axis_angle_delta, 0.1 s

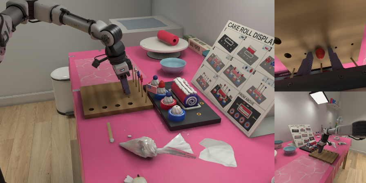R 672 136 798, 21 -1 -98, 2 100 0, 40. Base. Camera 455 -801 1280, 24 86 -46, 96 -28 -1

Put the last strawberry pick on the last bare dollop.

position: 0.0 0.0 -0.2; rotation: 0.35 0.50 0.79 0.1
base: 0.0 0.0 0.0
